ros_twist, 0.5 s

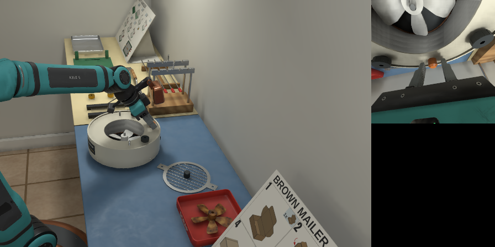R 412 357 105, 55 19 -82, -33 94 0, 39. Camera 504 -803 837, 2 85 -53, 100 2 8

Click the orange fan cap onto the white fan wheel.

twist: {linear: {x: 0.000, y: 0.000, z: 0.000}, angular: {x: 0.01, y: -0.02, z: 0.00}}
gripper: {position: 0.016}
